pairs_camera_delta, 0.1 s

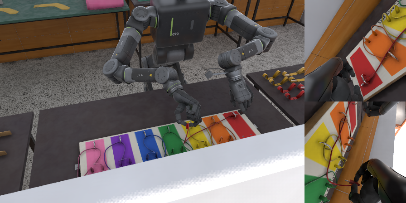R 132 95 869, -14 93 -33, 99 10 -14, 0, tips 18 35 106, 19 56 108, 7 45 67, -10 42 59, -22 41 53. L 369 35 1015, 21 71 67, -26 -62 74, 12, tips 18 -28 106, 18 -66 108, 6 -43 74, -10 -40 66, -21 -39 60. Base. Camera 748, -1 -76 -65

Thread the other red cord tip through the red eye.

R: position x=+14 y=-2 z=+5 grip=-1 thumb thumb_x=+0 thumb_y=+2 thumb_z=-1 index index_x=+1 index_y=-3 index_z=-2 middle middle_x=+0 middle_y=+0 middle_z=+0 ring ring_x=+0 ring_y=+0 ring_z=+0 little little_x=+0 little_y=+0 little_z=+0 | L: position x=+8 y=-1 z=+2 rotation rx=-2.4 ry=-6.1 rz=+7.2 grip=+1 thumb thumb_x=+0 thumb_y=+0 thumb_z=+0 index index_x=+0 index_y=+0 index_z=+0 middle middle_x=+0 middle_y=+0 middle_z=+0 ring ring_x=+0 ring_y=+0 ring_z=+0 little little_x=+0 little_y=+0 little_z=+1 | base forward=+0 left=+0 turn_left=+0.0
